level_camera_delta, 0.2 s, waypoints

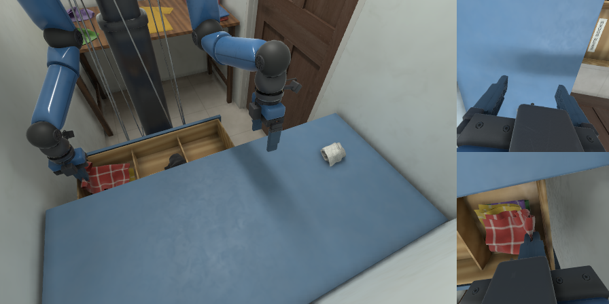R -499 700 413, 0 100 0, -91 0 -41, 2. L 115 485 430, 5 99 -14, -34 14 93, 87. Base. Camera 1444, 2 79 61, 100 -2 0

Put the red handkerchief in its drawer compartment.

R504500502500500500498 L500500500500500500500 B500500500
